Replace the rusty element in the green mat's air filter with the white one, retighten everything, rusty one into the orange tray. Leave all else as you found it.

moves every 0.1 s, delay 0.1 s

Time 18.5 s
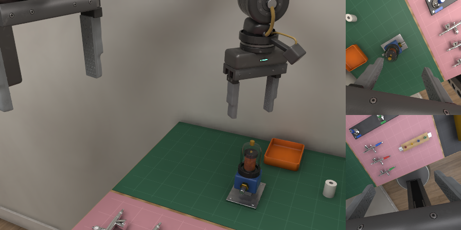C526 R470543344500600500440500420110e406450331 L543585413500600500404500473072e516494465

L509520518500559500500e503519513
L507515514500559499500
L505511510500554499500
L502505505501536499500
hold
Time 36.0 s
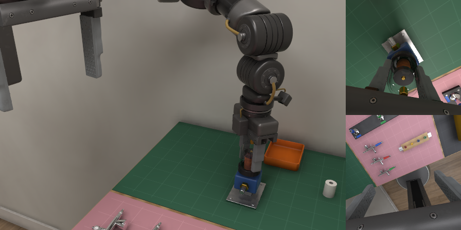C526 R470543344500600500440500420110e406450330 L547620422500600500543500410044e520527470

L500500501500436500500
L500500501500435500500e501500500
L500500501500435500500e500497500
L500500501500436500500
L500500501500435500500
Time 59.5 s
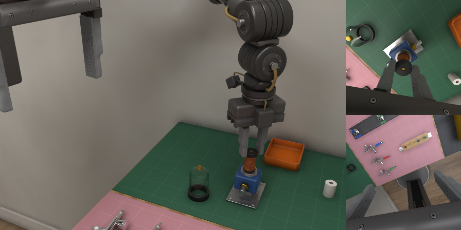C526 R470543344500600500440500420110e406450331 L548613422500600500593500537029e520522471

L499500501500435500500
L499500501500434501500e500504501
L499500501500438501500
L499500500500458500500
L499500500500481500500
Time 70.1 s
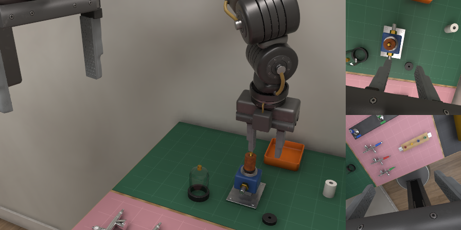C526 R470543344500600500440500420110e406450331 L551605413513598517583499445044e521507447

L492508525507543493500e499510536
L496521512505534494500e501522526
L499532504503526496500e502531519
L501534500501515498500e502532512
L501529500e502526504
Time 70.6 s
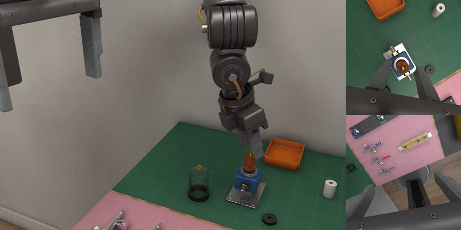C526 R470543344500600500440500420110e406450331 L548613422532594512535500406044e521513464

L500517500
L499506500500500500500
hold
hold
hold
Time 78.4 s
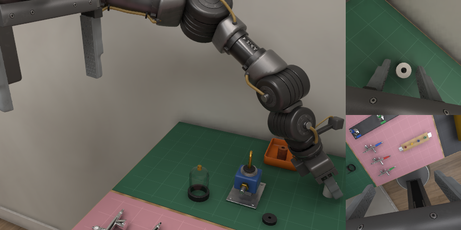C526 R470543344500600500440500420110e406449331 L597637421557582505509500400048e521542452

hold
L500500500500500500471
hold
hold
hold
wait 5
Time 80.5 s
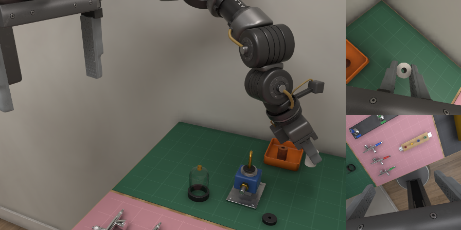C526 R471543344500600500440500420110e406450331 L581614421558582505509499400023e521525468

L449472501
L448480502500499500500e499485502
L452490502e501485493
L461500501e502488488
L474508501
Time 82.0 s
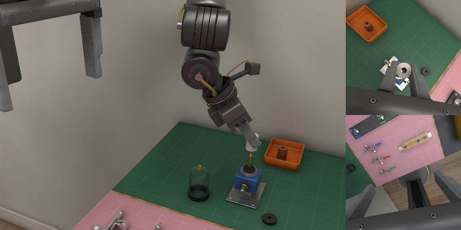C526 R470543344500600500440500420110e406449331 L549606422557582506510500401023e521517469

L499513500
L499518500
L500522500
L500521500
L500516500
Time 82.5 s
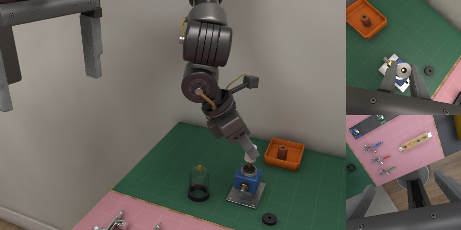C526 R470543344500600500440500420110e406449331 L549614422557582506510500401023e521523467

L499509500
L499503500
hold
hold
hold
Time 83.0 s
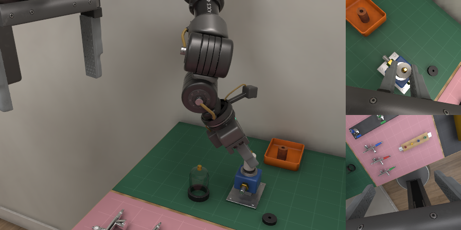C526 R470543344500600500440500420110e406449331 L549619422557582506510500401023e521525467

L500500500500500500527
hold
hold
hold
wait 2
L500495500500499500500
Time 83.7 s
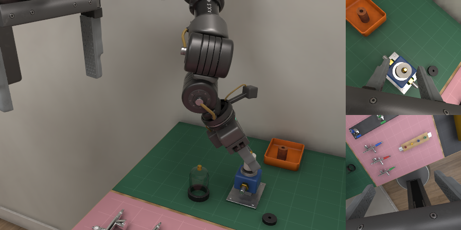C526 R470543344500600500440500420110e406449331 L549619422557582506510500401050e521525467

L500487500
L499478500500494501500e502483491
L499471501500487501500e503473478
L499470500499477504500e502461465
L499476498498467507500e501464461
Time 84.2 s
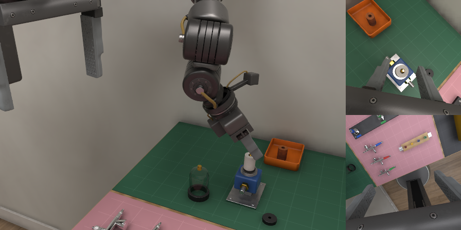C526 R471543344500600500440500420110e406449331 L549610423555583512522499402050e522519464

L501484493496458510500e499470457
L503493485492452512500e499485460
L505501476489447512500e499497462
L508506467485444511500e499506464
L511508461483443508500e500515469
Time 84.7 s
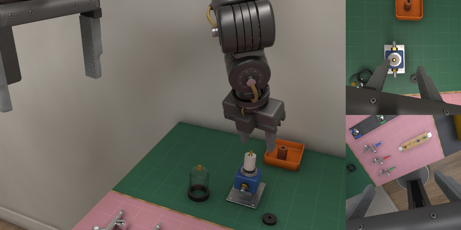C526 R470543344500600500440500420110e406449331 L550605416520593531584499446050e522508445

L512508462482443504500e501520483
L510510468482444501500e503523499
L508514477483447498500e503522512
L506521486487452496500
L503529493491458495500
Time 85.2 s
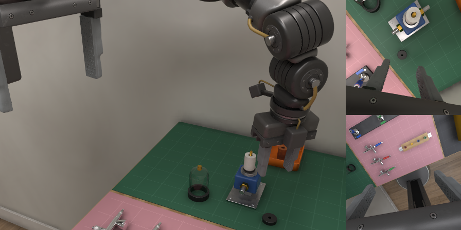C526 R470543344500600500440500420110e406449331 L555611400497600508592500538050e522517438

L502534497494466496500
L501538499497475498500
L500535499499485499500
L499527499500494499500
L500516499
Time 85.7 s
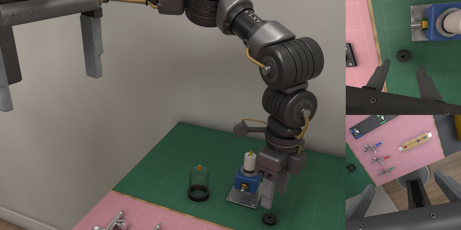C526 R471543344500600500440500420110e406450331 L556628398499600500566500575050e523531442

L500507500
hold
hold
hold
L499511500
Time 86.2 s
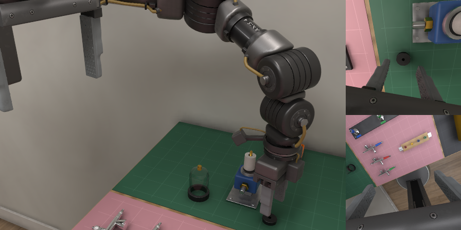C526 R470543344500600500440500420110e406450331 L556631398500600500566500575050e522534441

L499521500
L499526501
L500521500
L499513500
hold
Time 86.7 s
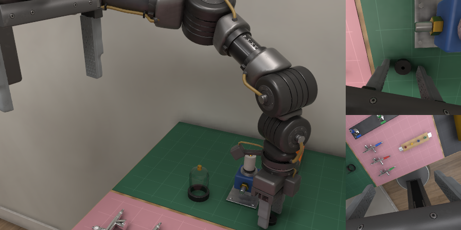C526 R471543344500600500440500420110e406450331 L556640399500600500566500575050e522539439

hold
hold
L500500500500499500460
L500500500500499500460
L500500500500500500460
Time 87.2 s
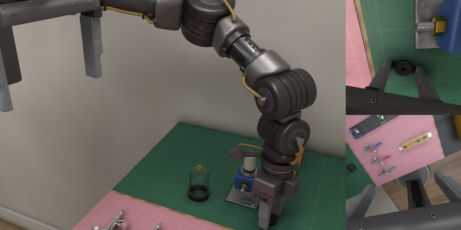C526 R470543344500600500440500420110e406450331 L556640399500600500565500576037e521540439

L500499500500500500470
hold
L499500500
L499495500e500493502
L500484500e501486505
L500469500500496500500e504479507
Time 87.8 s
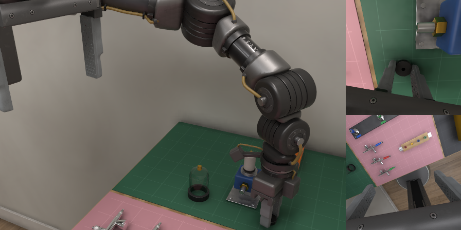C526 R470543344500600500440500420110e406449331 L556640399500600500565500576028e521540439

L500457500500491501500
L499450500500486501500
L500447500500481500500e503467510
L499453503500478500500e501468511
L498462507500475500500e500469512
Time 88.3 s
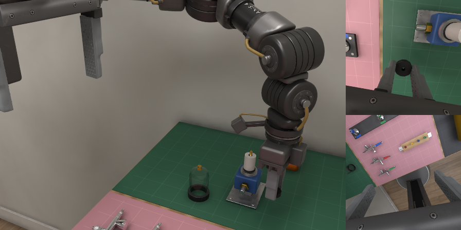C526 R470543344500600500440500420110e406449331 L556620399500600500551500586028e523527444

L494474516500475501500e499478519
L491483526500474501500
L488490536500476501500
L486493544500479500500
L486498542500483500500
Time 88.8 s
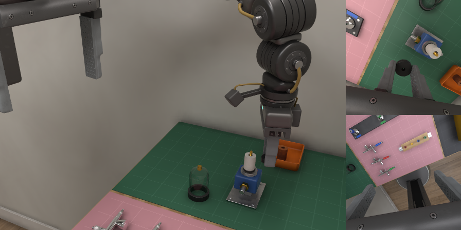C526 R470543344500600500440500420110e406450331 L552607408500600500510500599028e522518457

L488502533500488500500
L492508519500493500500
L496512508
L499511501
L500506500
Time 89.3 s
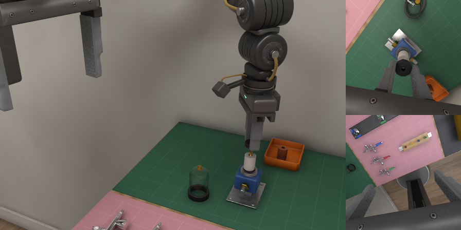C526 R470543344500600500440500420110e406450331 L548609422500600499491501600028e520520472

hold
hold
hold
L500502499
L500504499
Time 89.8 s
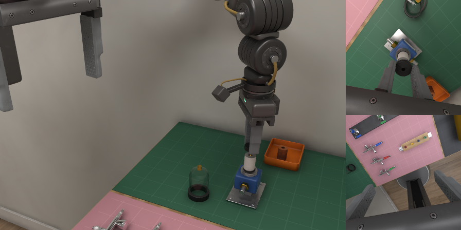C526 R470543344500600500440500420110e406450331 L548610422500600500491500600028e520521472

L500505500
L500505500
hold
hold
hold
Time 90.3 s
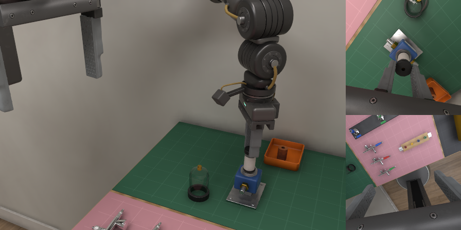C526 R470543344500600500440500420110e406450331 L548612422500600500491500600028e520522472

L500502500
L500504500500504500500
L499504500500525500500e500497496
L499501500501548500500e501492496
L499501500500562500500
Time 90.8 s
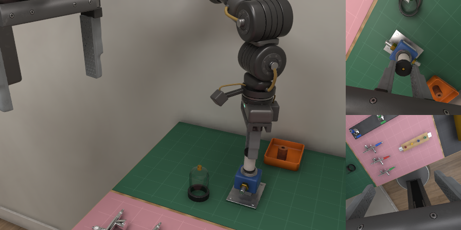C526 R470543344500600500440500420110e406450331 L548613422500600500513500599028e520522471

L499501500500564500500
L499501500500565500500e500492497
L499501500500565500500
L499501500500566500500
L499501500500566500500e500491497
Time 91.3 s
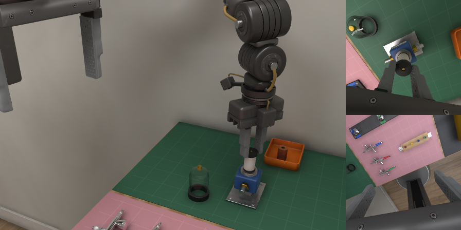C526 R470543344500600500440500420110e406450331 L548613422500600500594500534028e520518470

L499501500500566500500e500495499
L499501500501566500500
L499501500500565500500
L499501501500565500500e500502501
L499501501500566500500
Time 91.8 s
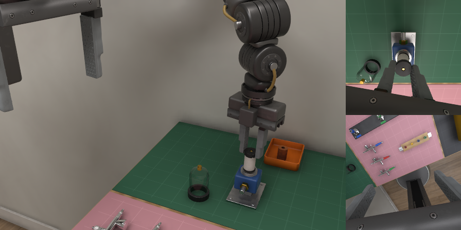C526 R470543344500600500440500420110e406450331 L548613422500600500571500429028e520515469

L499501501500565500500e500501501
L499501501500565499500e500502500
L499501500500566500500
L499501500500566500500e500502501
L499501501500565500500
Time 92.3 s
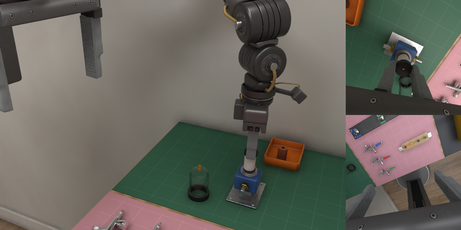C526 R470543344500600500440500420110e406449331 L548613422500600500467500406028e520516469

L499501501500565500500
L499501501500565500500e500501501
L499501501500565500500
L499501500500565500500e500504502
L500501500500565500500
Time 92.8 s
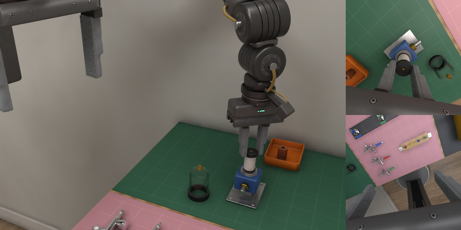C526 R470543344500600500440500420110e406449331 L548613422500600500401500488028e520515469

L500501500500565500500
L500501500500566500500
L500501500500562500500
L499501500500540500500
L499500501500517500500
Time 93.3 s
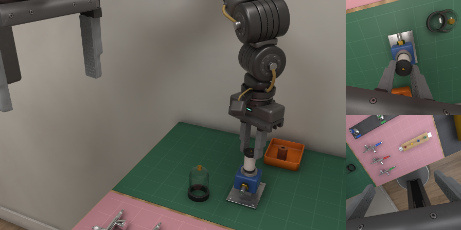C526 R470543344500600500440500420110e406449331 L548613422500600500443500582028e520514468

hold
hold
L499500500500500500500
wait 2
L499500500500499500512
hold
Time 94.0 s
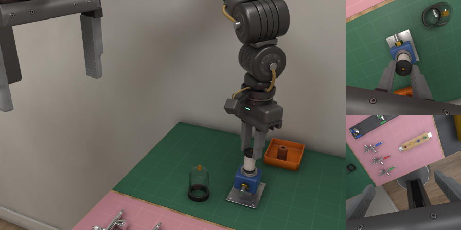C526 R471543344500600500440500420110e406449331 L548613422500600500449500586028e520513468

hold
L500500500500500500500
L501500500500487500500
L500500500500463500500
L500500500500443500500e500505502
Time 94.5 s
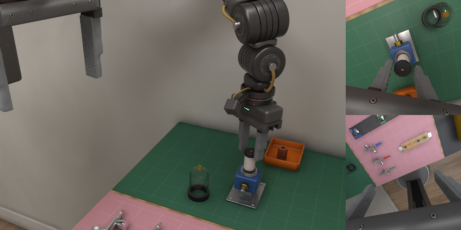C526 R470543344500600500440500420110e406449331 L547614422500600500444500583040e520514468

L499500500500436500500
L500500500500435500500
L500500500500435500500
L500500500500434500500
L499500500500434500500
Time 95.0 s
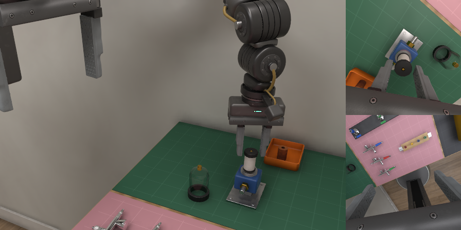C526 R470543344500600500440500420110e406449331 L548614422500600500400500494040e520518470

L499500500500435500500e500504503
L500499500500435500500
L500499499500434500500
L500500500500434500500
L500500500500435500500e500502501
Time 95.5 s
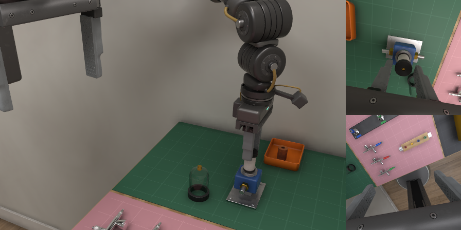C526 R470543344500600500440500420110e406449331 L547614422500600500463500407040e520521471

L500500500500436500500e500499499
L500499499500435500500
Re499499500 L500500499500435500500e500500500
L500500500500435500500e500498499
L500500500500434500500
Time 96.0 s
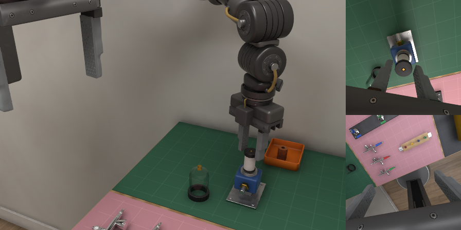C526 R470543344500600500440500420110e406449331 L548614422500600500567500426040e520522471

L499500500500435500500e500500501
L499500501500434500500e500498501
L500499500500435500500
Re501499500 L500499499499434500500e500498500
L499501500500448500500
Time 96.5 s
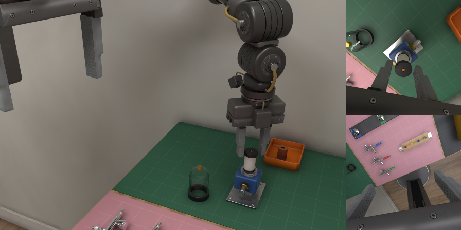C526 R471543344500600500440500420110e406449331 L548613422500600500596500529040e520522471

L500500500500472500500
L500500500
hold
hold
L499500500500500500477
hold
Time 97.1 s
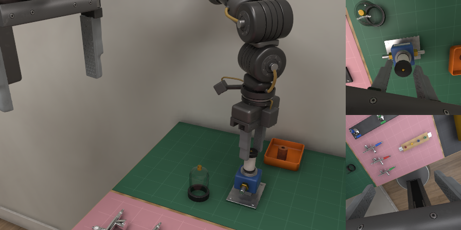C526 R470543344500600500440500420110e406449331 L548614422500600500572500569040e520522471

hold
L500499500
hold
hold
L500499500500514500500
L500499500500538500500e500494497
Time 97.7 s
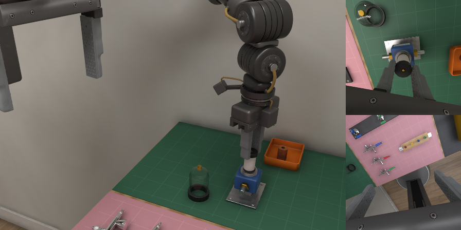C526 R471543344500600500440500420110e406449331 L547614422500600500572500569030e520522471

L500499500500556500500
L500499499500563500500
L500500499500565500500e500490498
L499500499500565500500
L499500499500565500500
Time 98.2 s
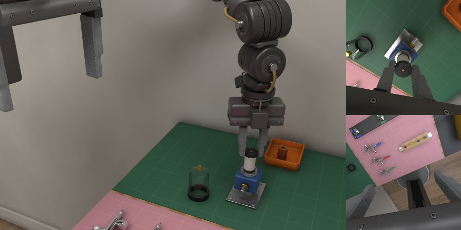C526 R471543344500600500440500420110e406449331 L548614422500600500599500489030e520519470

L499500500500565500500
L499500500500565500500
L498500500500565500500
L498500500501566500500e501498497
L498500500501566500500e501503499
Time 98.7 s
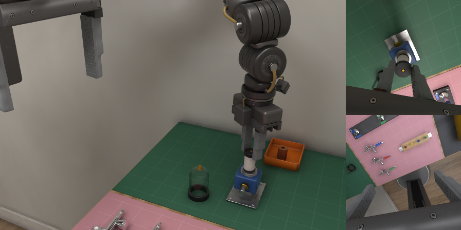C526 R471543344500600500440500420110e406450331 L548614422500600500534500406029e520516469

L498500500500566500500
L498500500500565500500e500502500
L498500501500565500500
L498500501500565500500
L499500501500566500500e500502501
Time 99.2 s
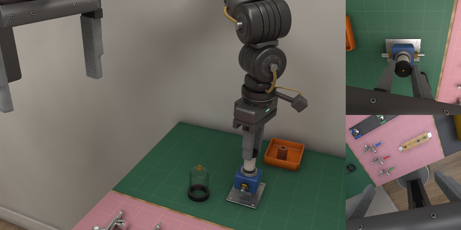C526 R471543344500600500440500420110e406449331 L548614422500600500430500429029e520516469

L499500501501566500500
L499500501501565500500e500503501
L499500501500565500500
L499500501500565500500
L500500501500565499500
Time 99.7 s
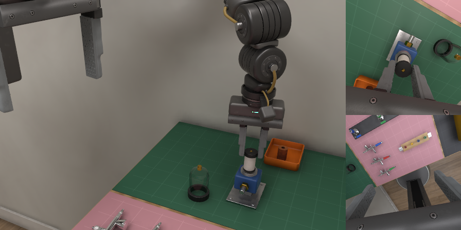C526 R470543344500600500440500420110e406449331 L548614422499600500406500533029e520516469

L500500501500551499500
L500500501500528499500
hold
hold
hold
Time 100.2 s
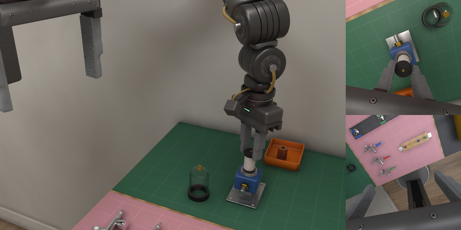C526 R470543344500600500440500420110e406449331 L547614422500600500449500586029e520514468

L500500501500500500511
hold
hold
hold
L500499499500486500500
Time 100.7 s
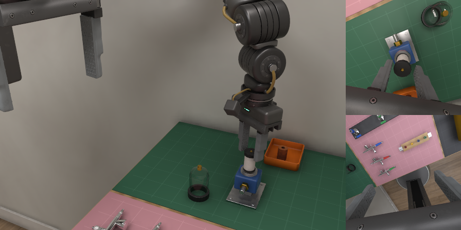C526 R470543344500600500440500420110e406449331 L547614422499600500449500586040e520514468

L500499499500462500500
L500500500500444500500
L500500501500436500500
L500500500500435500500
L500500500500435500500e500505502
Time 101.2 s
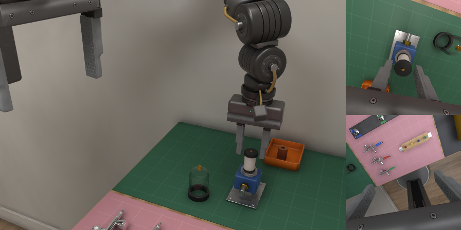C526 R470543344500600500440500420110e406449331 L548614422499600500403500526040e520517469

L499500500500435500500
L500499499500435500500
L499500500500434500500
L500500500500435500500
L500500500500435500500
